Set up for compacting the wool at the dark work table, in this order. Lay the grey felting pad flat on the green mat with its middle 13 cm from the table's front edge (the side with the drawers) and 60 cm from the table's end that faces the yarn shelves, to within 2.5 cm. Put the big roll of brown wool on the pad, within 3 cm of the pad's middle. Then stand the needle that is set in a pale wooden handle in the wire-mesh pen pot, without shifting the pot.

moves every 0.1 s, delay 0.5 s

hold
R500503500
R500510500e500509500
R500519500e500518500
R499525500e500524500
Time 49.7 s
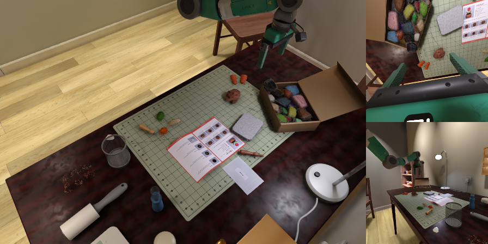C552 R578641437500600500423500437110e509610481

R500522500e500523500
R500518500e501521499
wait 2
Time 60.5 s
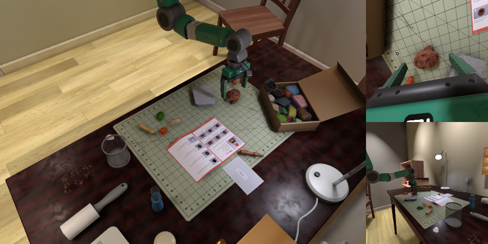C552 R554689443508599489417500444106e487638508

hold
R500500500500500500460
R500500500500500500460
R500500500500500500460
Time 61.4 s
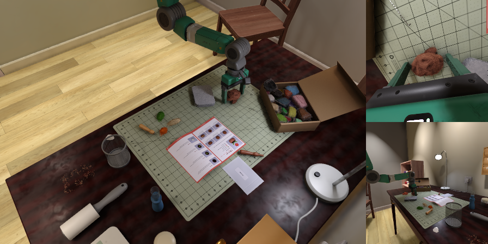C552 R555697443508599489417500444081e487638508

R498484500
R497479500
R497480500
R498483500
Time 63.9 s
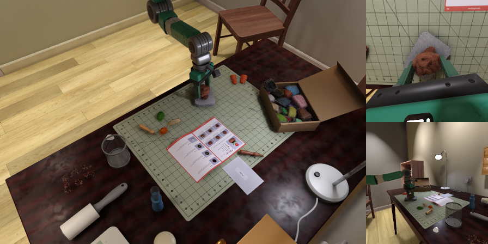C552 R521692444511599492439500421073e473640525

R499480499
R494469495499499499500
R486467489498499498500
R472476479497498495500
R460491471495498493460
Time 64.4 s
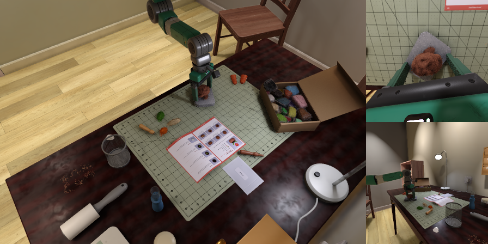C552 R521692445511599492439500421094e473640525

R452501466494498491460
R452505466494498491466
R453506465494497491500
R452507465494497492500
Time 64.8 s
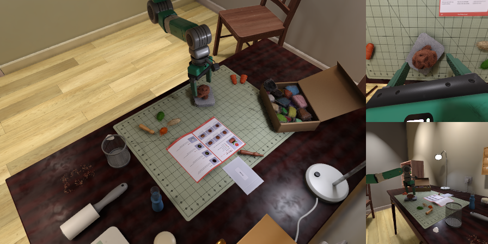C552 R519681443513599490439500421094e473640524

R452508465494498492500
R452507465493498492500
R453506466493498492500
R453506466494498492500
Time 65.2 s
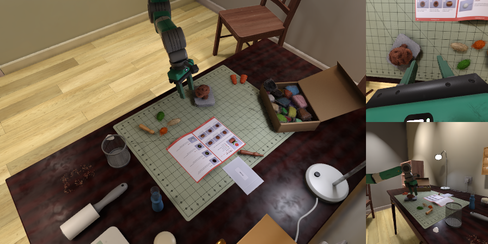C552 R499680428526595483442501418046e472640522

R457506468495498492500
R463505474495498494500
R472504481496499496500e490494477
R481502487497500497500
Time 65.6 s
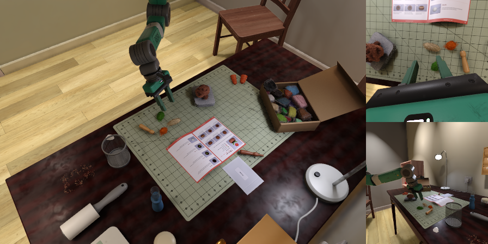C552 R480683414538590477446501416046e472640511

R491501494
R498500498
hold
R500500500
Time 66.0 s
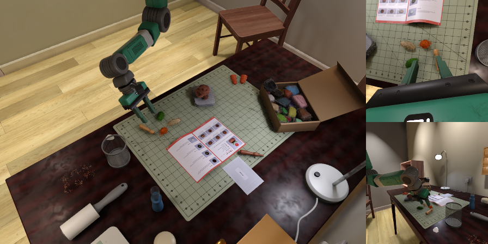C552 R465685404547584472448501414046e471637500

hold
R500504500
R500510500
R500516501
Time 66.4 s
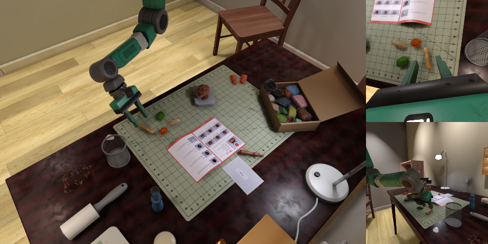C552 R460686400549582470448500414046e468636496

R500521501500501500500
R500521501
R500517500500501500500
R500510500
hold
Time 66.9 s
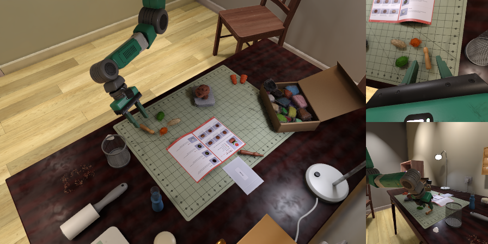C552 R460688400549582470448500414046e468636496

hold
hold
R500500500500500500467
hold
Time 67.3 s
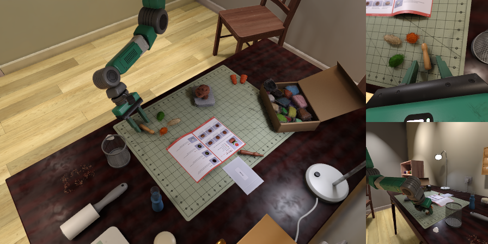C552 R460696400549582470447500415046e468636495

hold
hold
R500496499
R499489499
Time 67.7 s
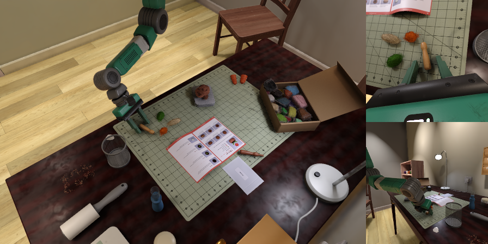C552 R460696400549582470447500415046e468636496

R499482498
R499476498
R500476497
R499481498
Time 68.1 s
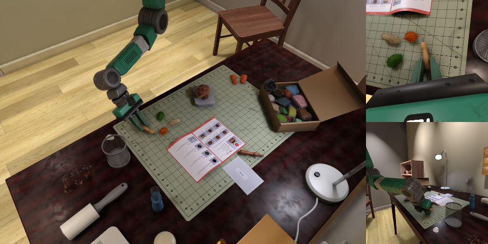C552 R460696400549582470447500415017e468636496

R500488499
hold
hold
hold
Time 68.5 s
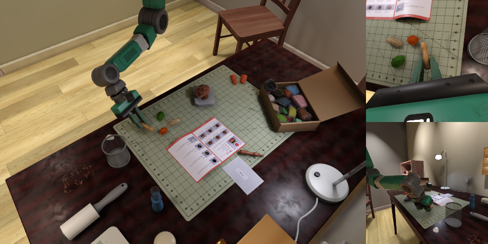C552 R460690400549582470447500415017e468636496

hold
R498497498501499503500
R496493495501498506500
R494488491502496510500
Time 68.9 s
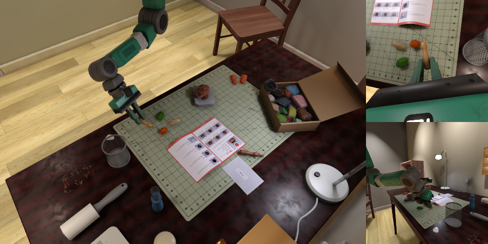C552 R460684399549582470447500415017e468636495

R493485490503494513500
R492482488503493516500
R491479486503493517500
R490478486504493518500
R490478485504492519500
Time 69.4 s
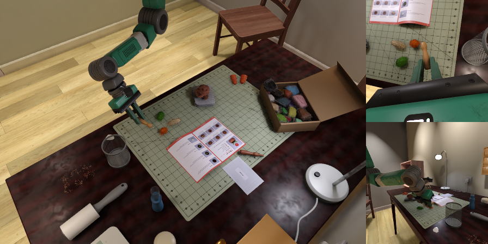C552 R459683398546584471449499414017e468636494

R490478486504492518500
R490478486504493518500
R489477486504493518500
R489477485504492519500
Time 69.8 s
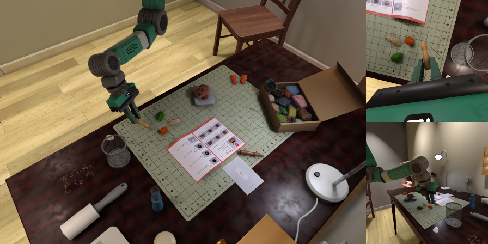C552 R456675393528594479459492409017e469632485

R489477485503492518500
R490478485503493518500
R490479486503493518500
R489480485504493519500
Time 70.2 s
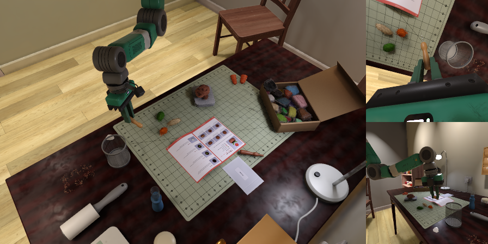C552 R451666387505599486471488405017e469627476

R489482485504492518500
R489483485504492518500
R490485485503492518500
R490487485503493518500
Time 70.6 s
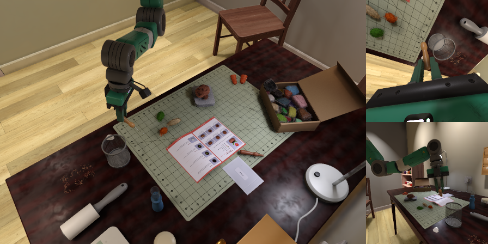C552 R448658382484598489483487402017e469624471

R491490485503493518500
R490491485503493518500
R492493486503493516500
R493495488503494513500
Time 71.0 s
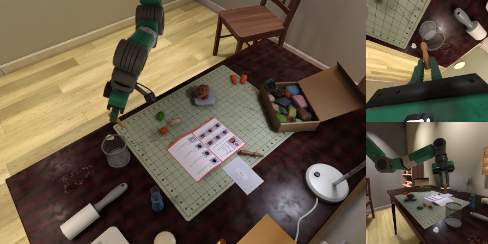C552 R443651376461592492497490401017e469619465

R495498491502495510500
R497499494501497507500
R498499497
R500500498500499501500
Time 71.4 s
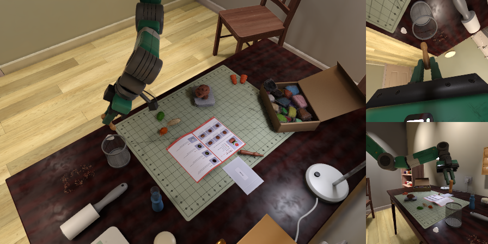C552 R439646370440580491509495401017e469615460

R500500500
hold
hold
R499509500
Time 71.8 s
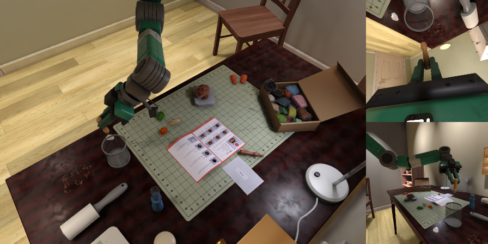C552 R437645366429570488516500401017e470612458

R498519500
R498531500
R497539499
R497541499
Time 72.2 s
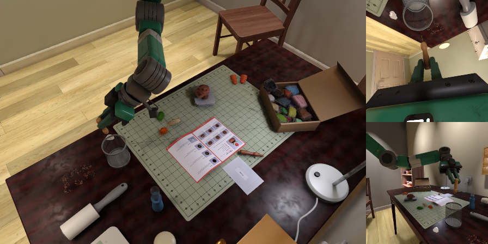C552 R437645366429569488517500401017e469613458

R497539499
R498531499
R498523499
R499516500
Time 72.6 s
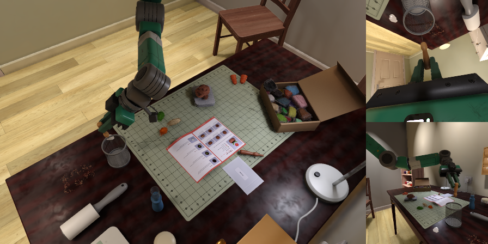C552 R436654366429569488516500401017e470613458

R499512500500500500511
R500508500
hold
hold
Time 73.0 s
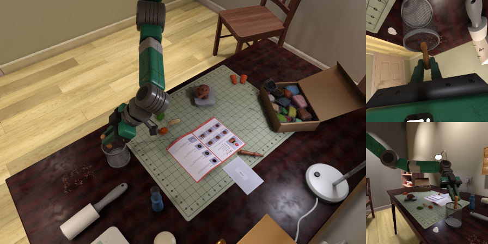C552 R435667365429569488516500401017e471611457

hold
hold
R503493501
R507485501
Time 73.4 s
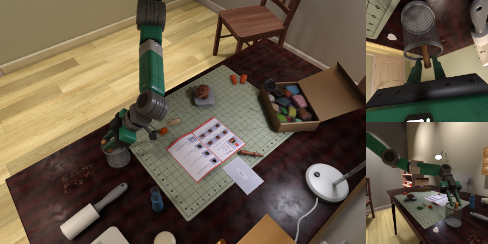C552 R435672365429569488516500401028e471610456

R511476501
R513468501500500500540
R515461502500500500540
R515458503500500500530
R514460502
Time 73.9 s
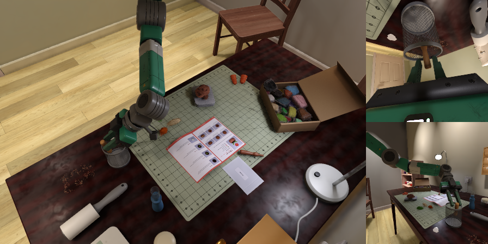C552 R436670365429569488517500401028e471611457

R511466502
R508474501
R505483501
R502492501
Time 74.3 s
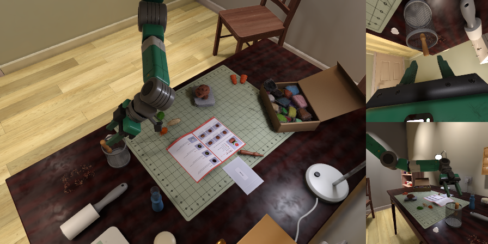C552 R440660366429569488517500401062e472613459

hold
hold
hold
hold
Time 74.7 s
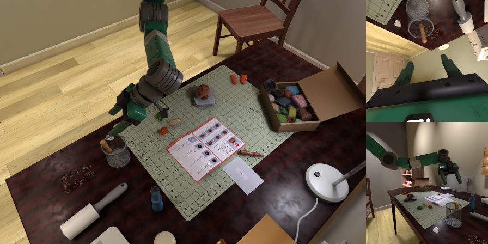C552 R445646367429569488517500401070e473613459

hold
hold
hold
hold
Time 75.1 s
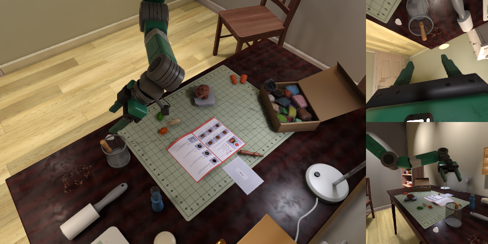C552 R446643367429569488517500401070e473613459

hold
hold
hold
hold
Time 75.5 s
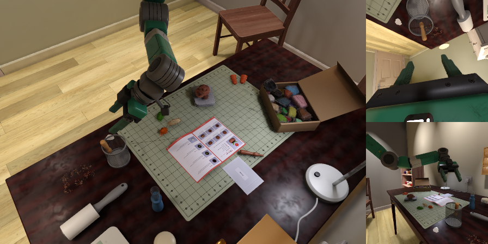C552 R446644367429569488517500401070e473613459

hold
hold
hold
hold
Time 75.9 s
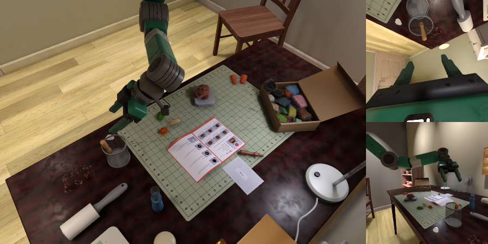C552 R446644367429569488517500401070e473613459

done
